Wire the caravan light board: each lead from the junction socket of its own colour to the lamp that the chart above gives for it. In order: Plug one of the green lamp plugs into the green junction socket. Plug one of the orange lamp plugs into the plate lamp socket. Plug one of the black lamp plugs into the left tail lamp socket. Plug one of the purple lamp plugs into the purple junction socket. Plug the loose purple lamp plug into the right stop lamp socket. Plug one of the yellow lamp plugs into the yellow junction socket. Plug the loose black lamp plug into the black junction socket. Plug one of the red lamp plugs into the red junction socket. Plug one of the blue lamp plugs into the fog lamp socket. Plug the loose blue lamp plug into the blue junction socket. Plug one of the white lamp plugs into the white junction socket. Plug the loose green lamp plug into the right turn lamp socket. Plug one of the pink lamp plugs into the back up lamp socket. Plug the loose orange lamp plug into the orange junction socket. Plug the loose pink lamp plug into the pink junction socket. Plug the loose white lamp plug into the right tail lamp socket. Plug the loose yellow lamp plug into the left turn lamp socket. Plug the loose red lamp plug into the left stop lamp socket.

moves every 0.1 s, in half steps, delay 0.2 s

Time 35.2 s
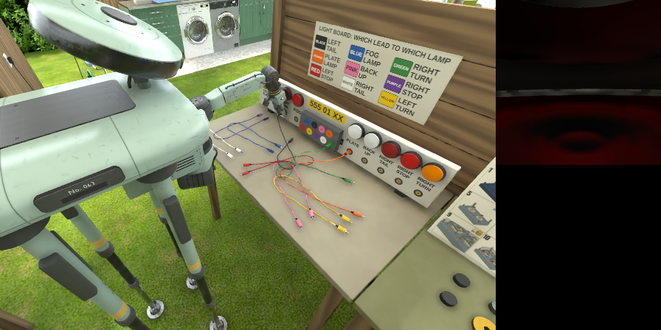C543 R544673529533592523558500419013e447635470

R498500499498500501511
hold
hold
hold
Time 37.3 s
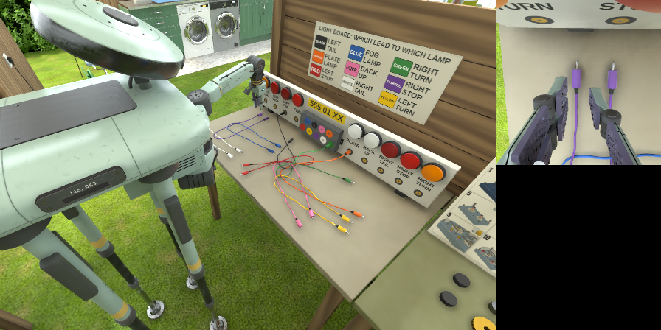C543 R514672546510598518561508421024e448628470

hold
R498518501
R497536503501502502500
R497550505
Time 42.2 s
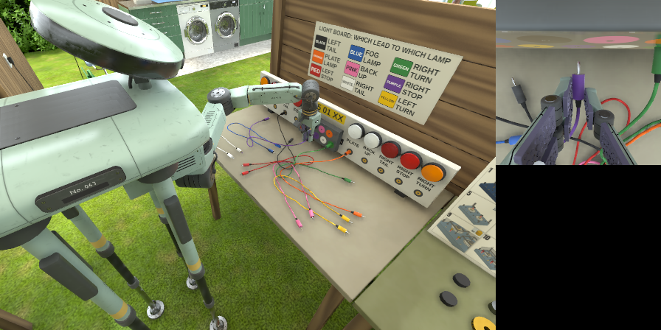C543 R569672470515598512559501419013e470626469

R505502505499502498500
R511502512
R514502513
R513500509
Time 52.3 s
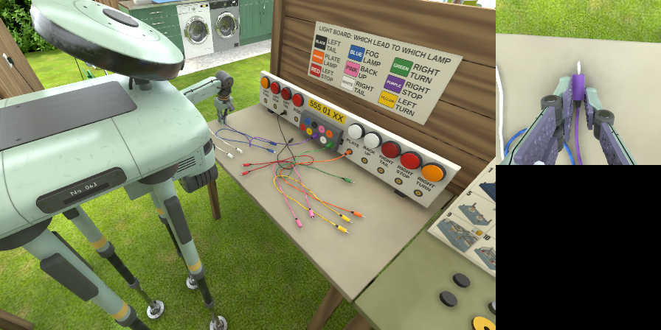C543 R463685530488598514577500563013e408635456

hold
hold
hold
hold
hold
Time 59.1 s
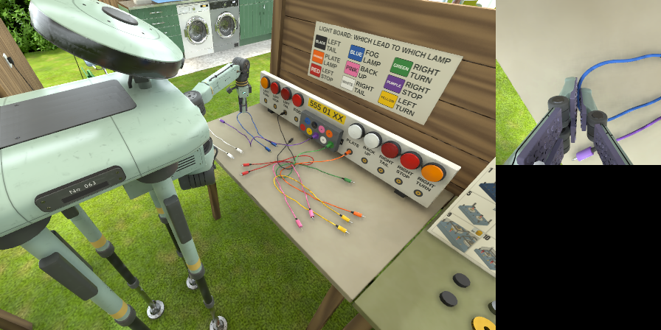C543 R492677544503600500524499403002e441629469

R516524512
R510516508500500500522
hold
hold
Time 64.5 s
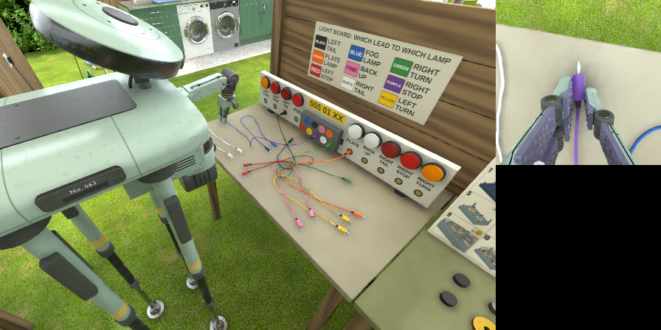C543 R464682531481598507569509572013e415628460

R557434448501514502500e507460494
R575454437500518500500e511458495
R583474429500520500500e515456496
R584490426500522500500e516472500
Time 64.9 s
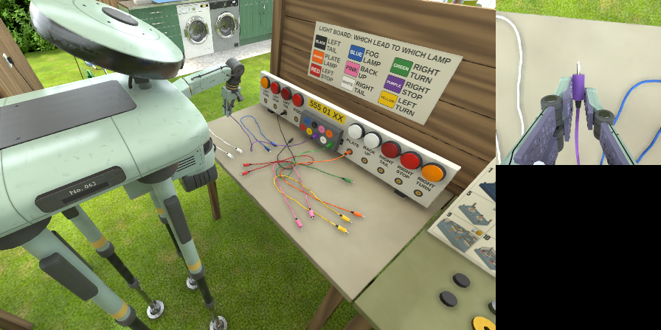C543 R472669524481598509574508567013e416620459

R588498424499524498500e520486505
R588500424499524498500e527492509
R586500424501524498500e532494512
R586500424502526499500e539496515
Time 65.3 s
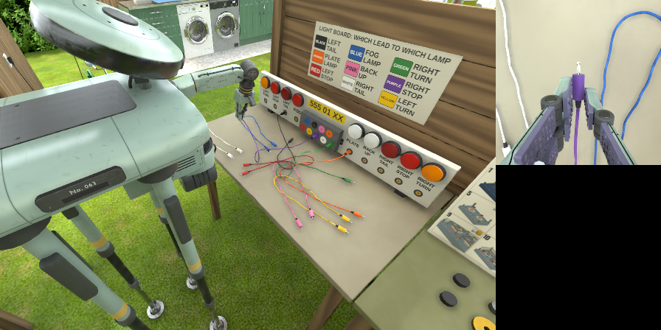C543 R491665507483598513585508553013e420613459

R586500426500528500500e543496516
R586502426499530498500e550496516
R588500424499530498500e552496516
R588500424501530498500e560496515
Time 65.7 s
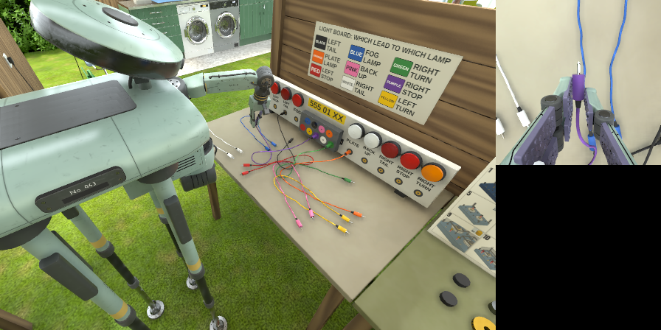C543 R507665493485597518592507538013e428612462

R586500426501530498500e566498514
R584500426501532498500e567498512
R584500426499532498500e570496509
R584500426499532498500e574496506
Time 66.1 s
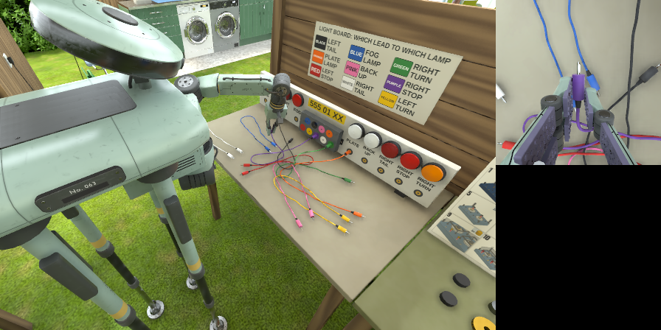C543 R525665477491597521598506517013e441611465

R586500424501532498500e582500504
R584500426501532498500e581500500
R586500424501532498500e583498495
R586502424501532498500e584500491
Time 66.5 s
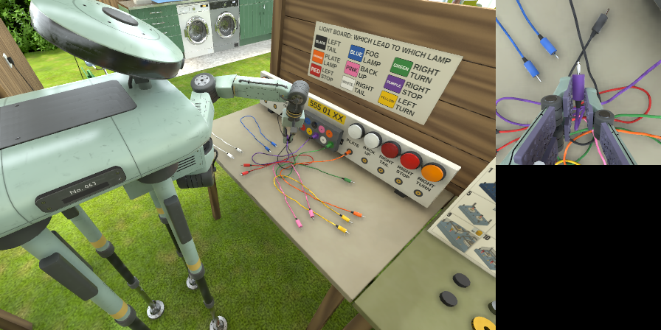C543 R545665460498597524599505491013e457610466

R586500426499532496500e586516490
R586500426499532496500e588522488
R586500426501532498500e586516482
R586500424501530498500e588504471
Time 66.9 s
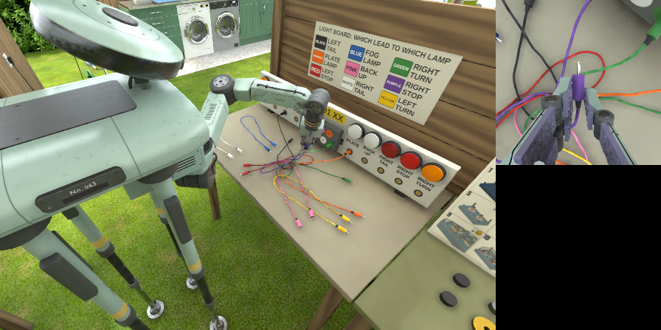C543 R563665444505597524595503468013e475611465

R588500424499530496500e584502466
R586500426499528496500
R586500426501528496500
R588500425501528498500
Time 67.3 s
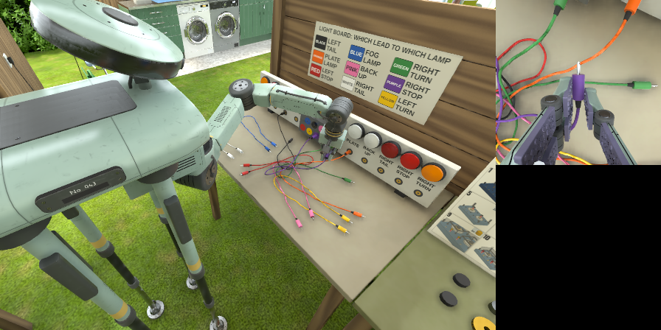C543 R582665428511597522585502448013e494613459

R588500425499526498500e577504447
R586500426499524496500e574502442
R586500426499522496500e569506439
R589502429501520496500e569512432
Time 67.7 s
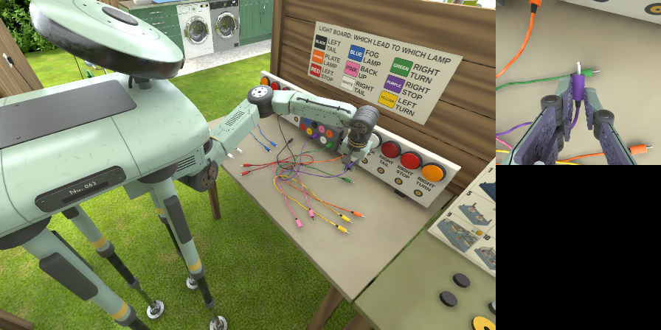C543 R600666412516597520574502433013e512615449

R591506435501518496500e568514427
R587514446499516498500e559518427
R583520460499514498500e550520431
R570526482
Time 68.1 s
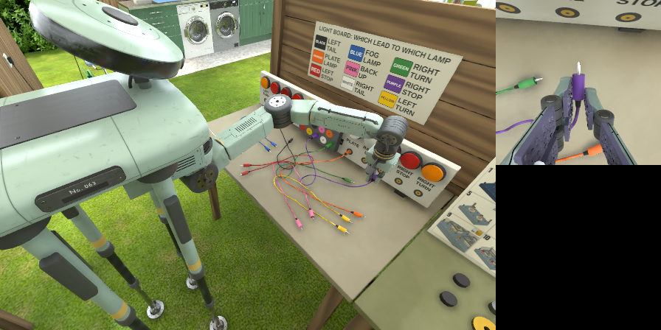C543 R616666399519597518565501424013e527616434

R553530499501504496500
R535524507
R519514510499500498500
R508506506
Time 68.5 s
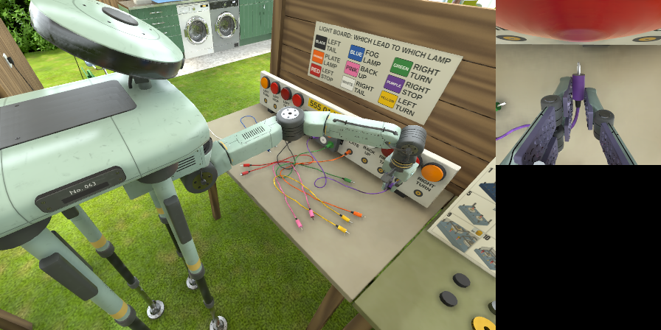C543 R632672394521596516559500419013e536621421

hold
hold
hold
hold
R504502507
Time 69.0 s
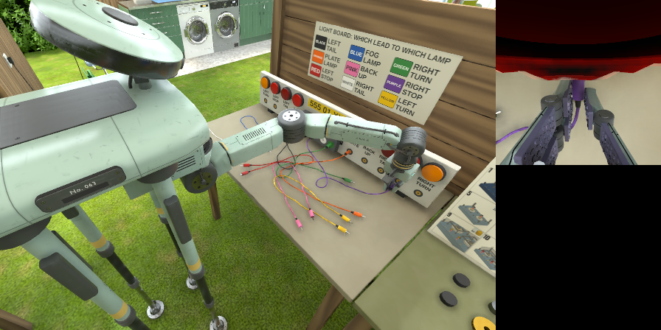C543 R633673394522596516559500419013e537623420

R509504512500498500500
R512504513
R513500509
R510498508505500495500
R508498508508500490500
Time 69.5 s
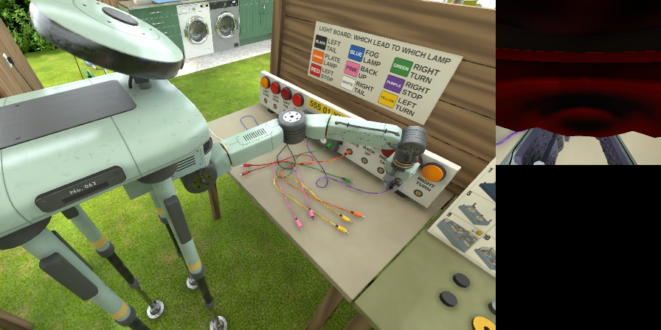C543 R634674396521596516560500420013e538623419

R506496507509500487500
R508490508509500487500
R511488512509500487500
R516490514507500488500
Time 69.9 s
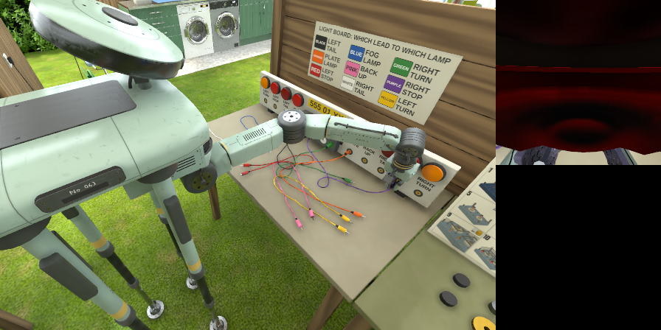C543 R636674397525595519560500420013e537623420

R514498513e498492501
R514498515
R515498517
hold
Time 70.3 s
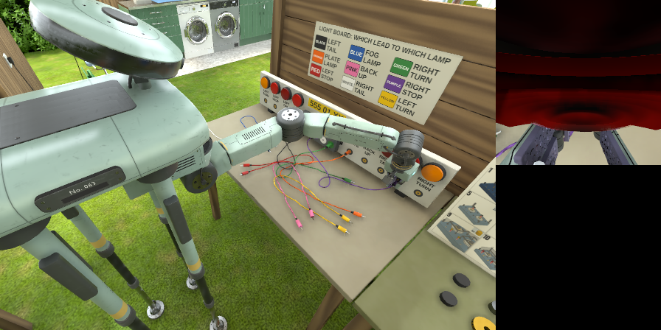C543 R638673398531592523560500420013e536622421

R510500514
R510500514
hold
hold
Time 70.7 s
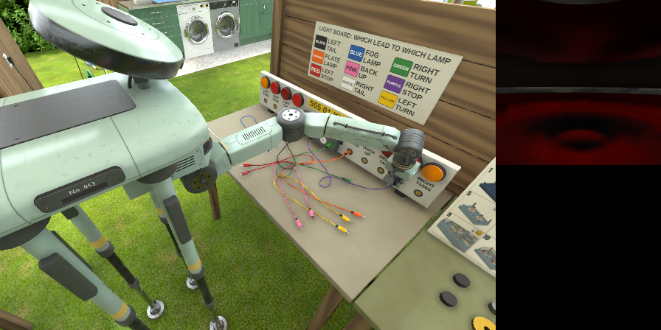C543 R638673399531592523559500420013e537622420

R503500505501500498500
R498500501500500500500
R498500499
R498500499500500500511
R498500501
hold
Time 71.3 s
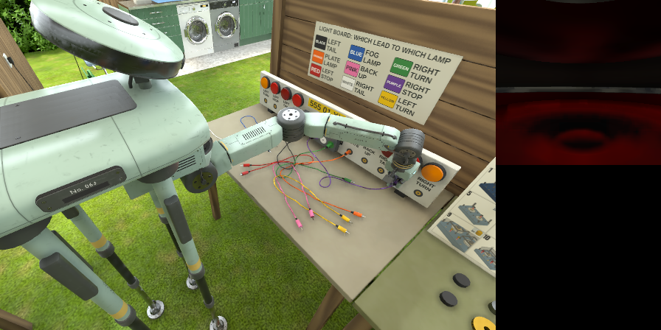C543 R638673399531592523559500419013e536622421

hold
hold
hold
R495486495
R485470489501502502500
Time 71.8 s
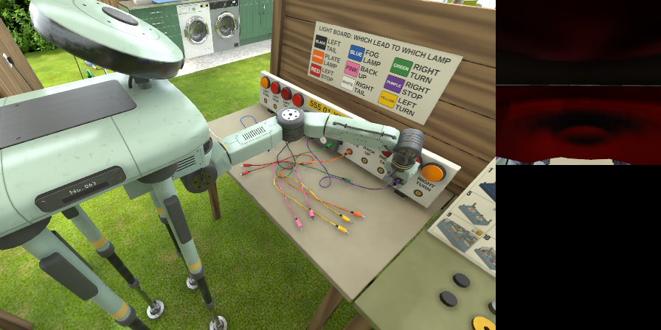C543 R638673399531592523559500419024e536622421

R462456475499514502500
R440454460499530504500e467468542
R418470453500552508500e455472559
R407490452501570512500e451490566
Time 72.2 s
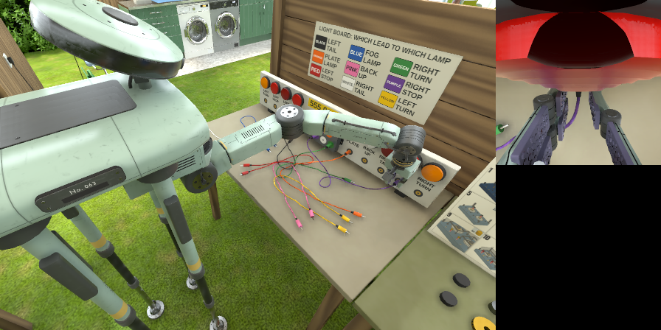C543 R636669397531592523558500419024e535619423

R406502456502580514500e454504563
R406504456502584514500e460510554
R408504458506586515500e465510542
R408504458507586513500e473510532
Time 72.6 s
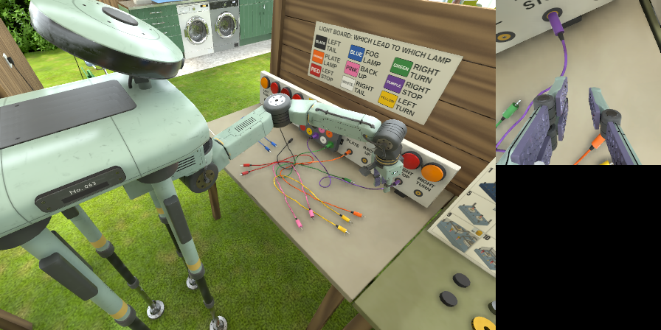C543 R617664387532594508514504401024e525616436

R408508456507582513500e478512526
R410514455507574511500e483514521
R419526459508562508500e489516515
R436532469505544505500e493520512
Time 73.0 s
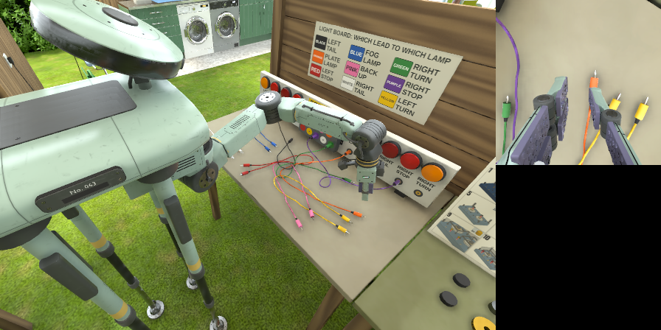C543 R598665378525597496457507410024e519618443

R460532481503524503500e494516510
R481528490501510502500
R493516498
hold
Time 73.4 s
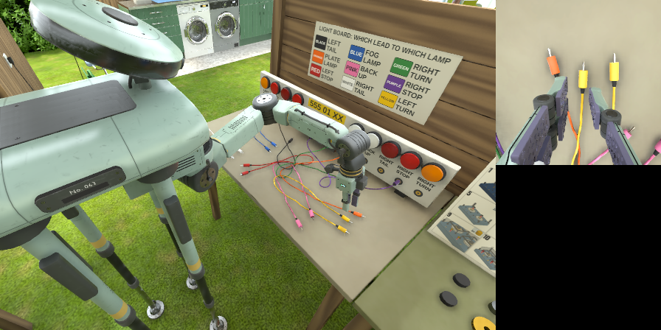C543 R584670371520598493429509430024e516621446

hold
hold
R502518499
R504536501
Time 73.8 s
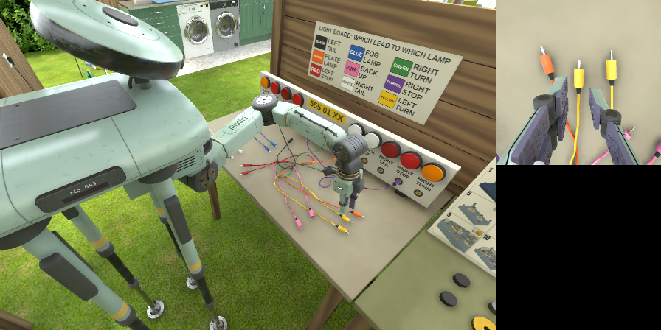C543 R583672371520598492428509431024e516622447

R504550501
R504550501
R502544501e499516504
R502532501
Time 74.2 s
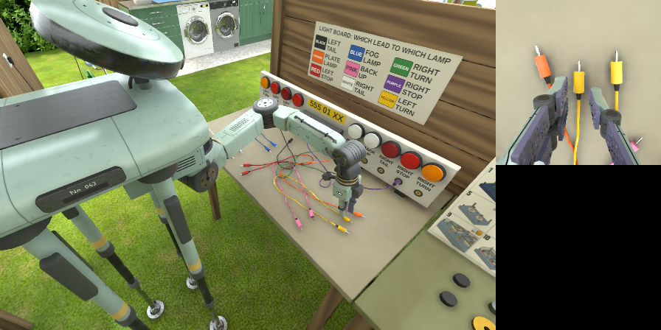C543 R584680371519598492428509431024e517626447

R502518501
R501508502
hold
R500504500500500500476
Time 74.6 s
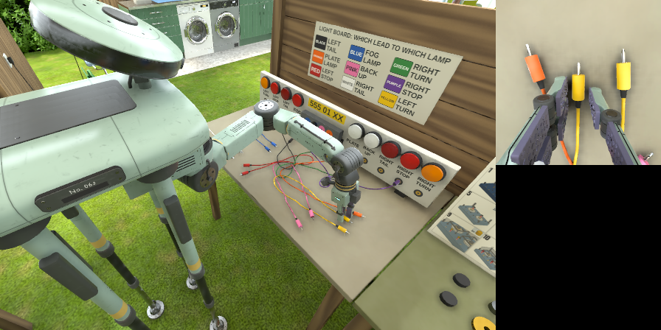C543 R585686371519598492428509431024e517629447

hold
hold
hold
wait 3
R502502501
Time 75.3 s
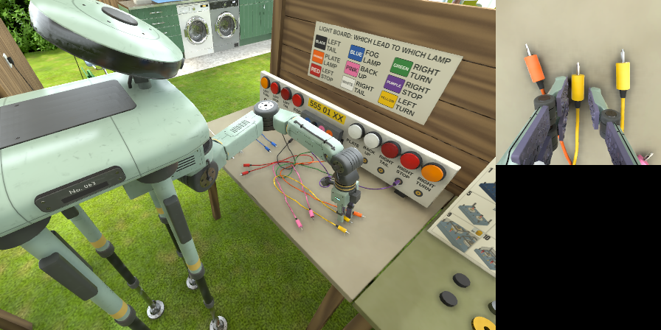C543 R584686371519598492428508431020e517629447

hold
hold
hold
hold
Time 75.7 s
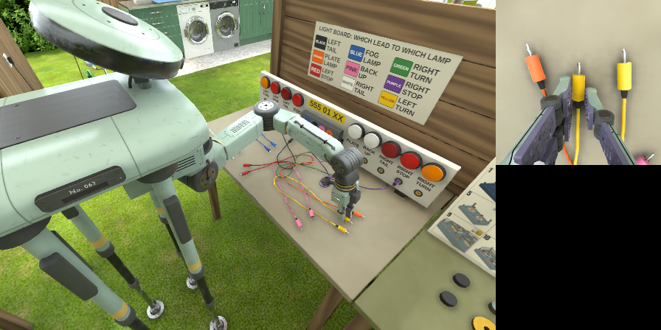C543 R585686372519598492428509431013e517629447

R500490500
R499472502
R498444509500496500500
R496422516500490500500e486456504
R494402524499482502500e482444503
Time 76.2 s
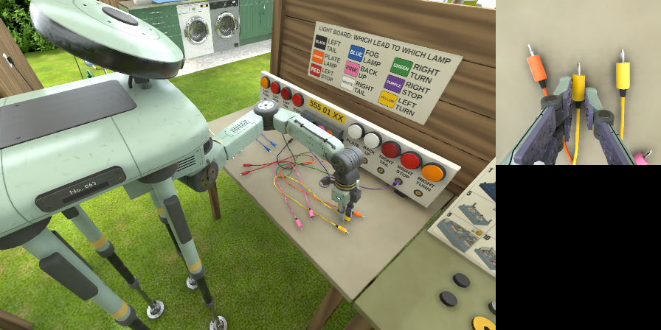C543 R585683372519598492428509431013e517628447

R490396534499476502500
R486396549499470502500
R482408565499464502500
R477430585499460502500e443462527
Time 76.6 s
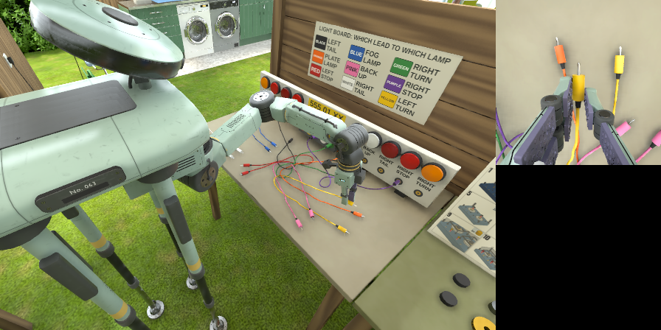C543 R583665376520598494437508423013e513618448

R472456598499458502500e430470535
R470480607498458501500
R467496612498456501500
R469508611499454502500e427504536
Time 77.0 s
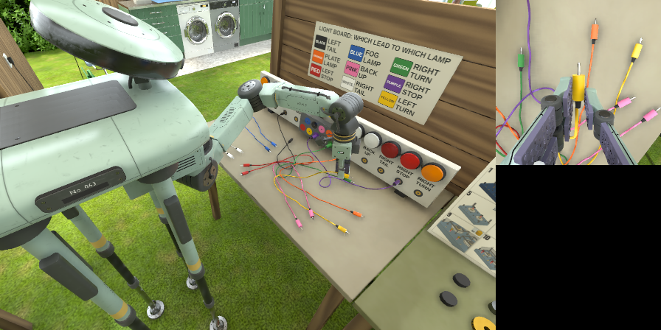C543 R579649393520598498460506408013e502610454

R469516611499452502500e428506531
R469520611499454502500e428506527
R468524609498454501500e432512524
R470524609498454501500e435510519
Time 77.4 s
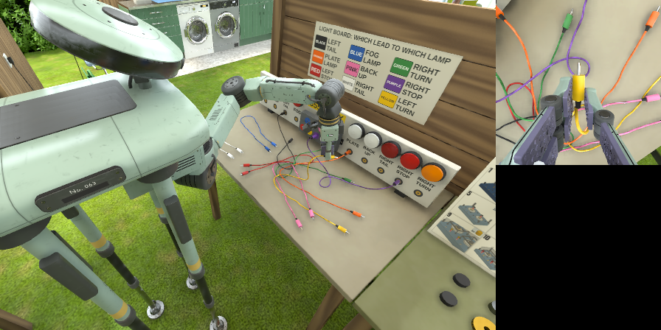C543 R572650416519598502492504400013e486611462

R469526611498456501500
R468528609498458501500
R470532607499460498500e447518512
R472538606500464500500e451520511
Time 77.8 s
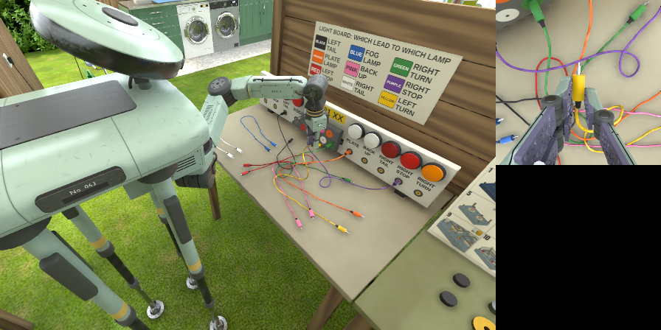C543 R565655440517598506525502403013e472614466

R473540604500468500500e459522509
R484542597500472500500e475524507
R496540588499478498500e491520504
R510538570500486500500
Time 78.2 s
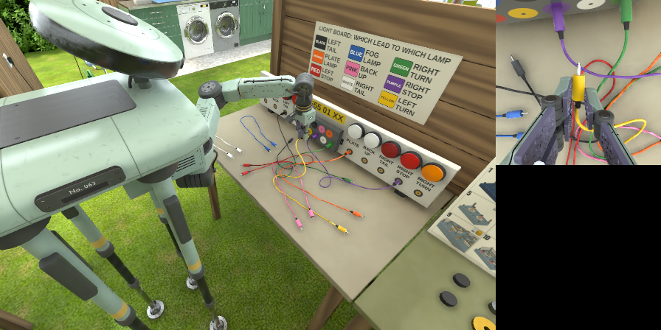C543 R559663462515598509550500413013e462619469

R519530549
R522520527
R518510514
R510504506
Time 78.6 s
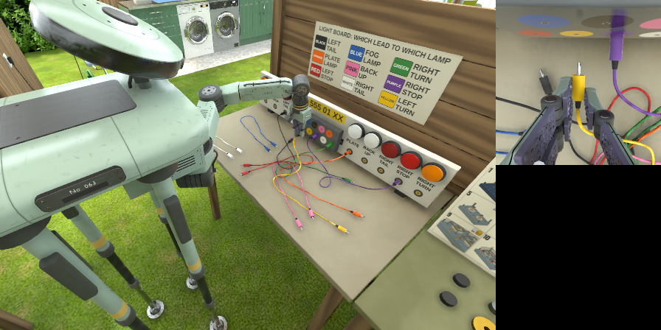C543 R560670476514598510559500419013e462623469

hold
hold
hold
R505500503499498498500
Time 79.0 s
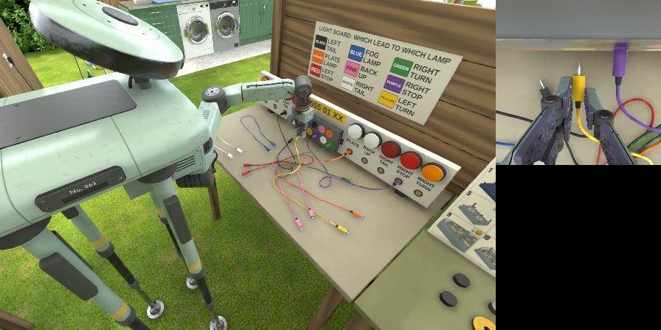C543 R563672479514598511559500419013e464624469

R510500508501496498500
R513500509
R513498509
R513498509
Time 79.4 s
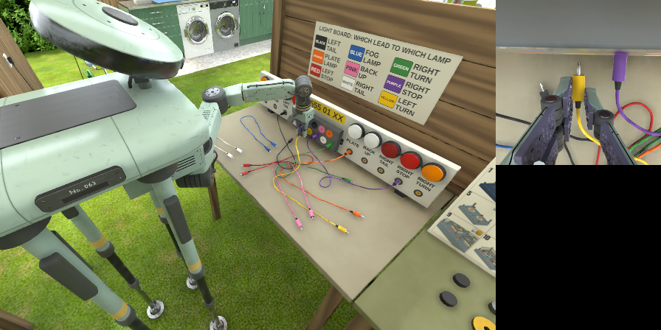C543 R564672480515598511560500420013e465625469

R515500511
R515502511
R518502512e518496497
R518500512e514492496
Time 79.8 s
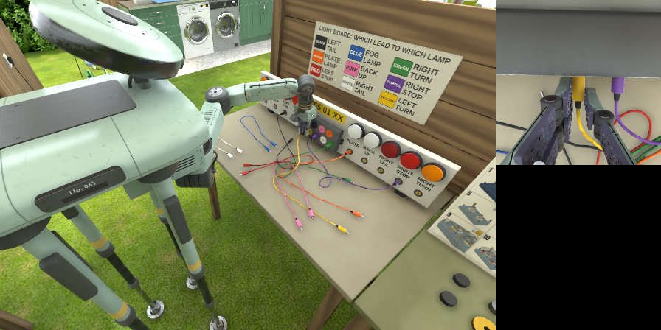C543 R566672482515598511561500420013e468625469

R520500513
R518500512
R515500511
hold
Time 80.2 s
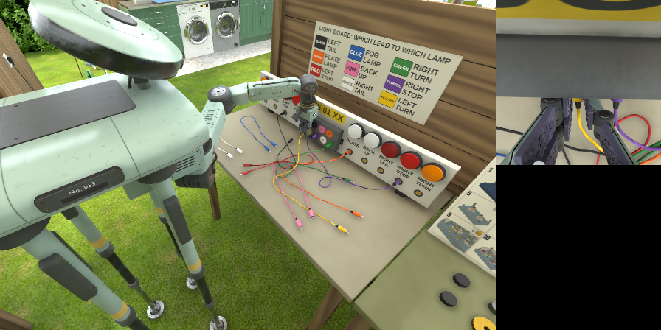C543 R568672483513599510560500420013e471624469

hold
R505500503501500496500
R498500499501500498500
hold
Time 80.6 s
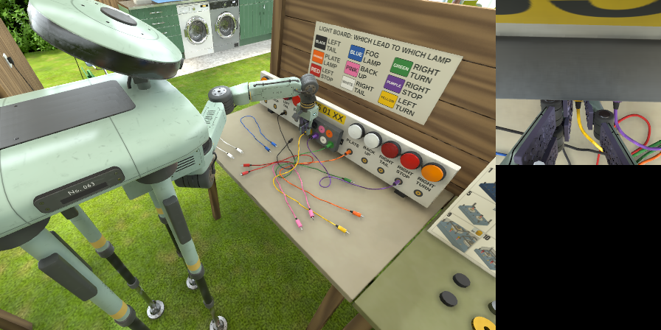C543 R568672483513599510560500420013e472624468

R498498499500500500511
hold
hold
hold
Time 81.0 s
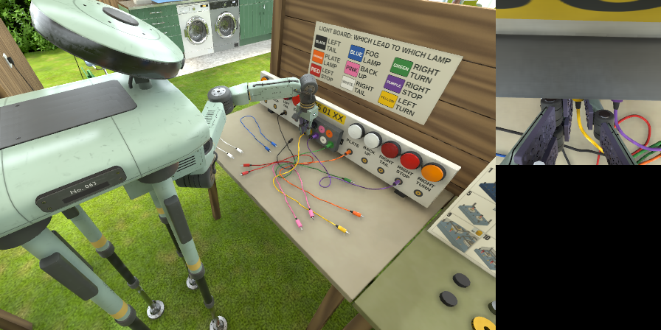C543 R568672483514599510561500420013e471624469

hold
hold
R495486495
R483472492501496502500
R458462497505484503500
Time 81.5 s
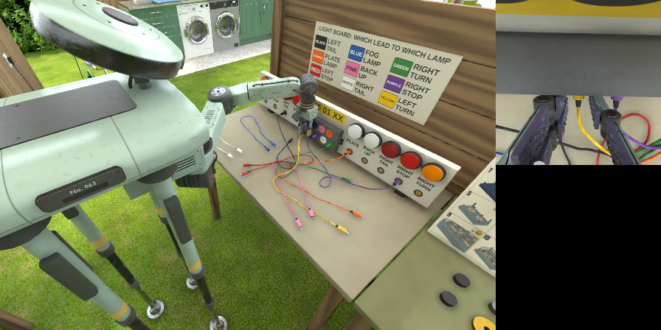C543 R568672483514599510561500420024e471624469

R436466502507472504500
R432498509509464504500e448474499
R447532510510464506500e467492500
R467542509505476505500e484506502
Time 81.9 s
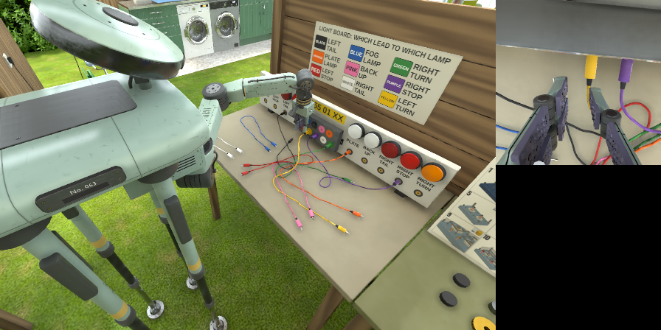C543 R562666482511598514566503425024e465620469

R485532504
R495516503500498500500
R498504501
hold
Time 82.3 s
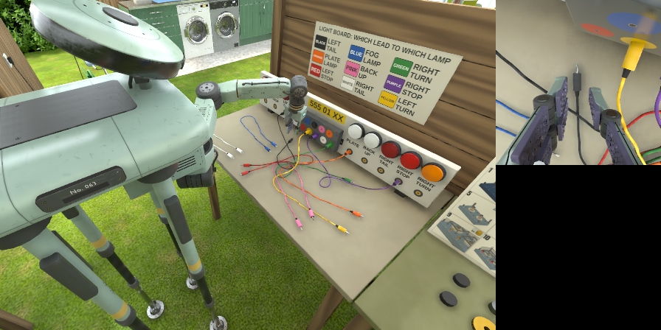C543 R553671484505598520580508441024e459620469

hold
R502518506501500502500
R503538510501498502500
R502552508
R500550506500498500500e501522504
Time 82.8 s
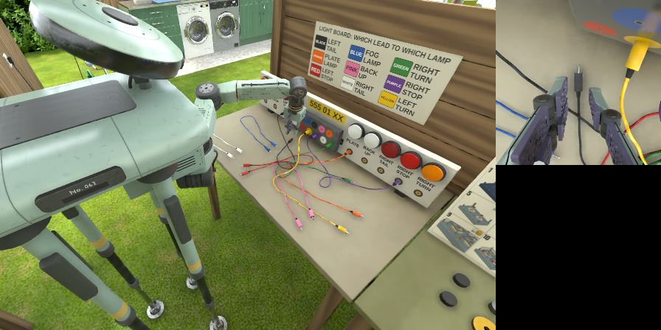C543 R552673485505598521580509441024e459620469

R499542504e499514502
R496532501
R492520494
R488508487
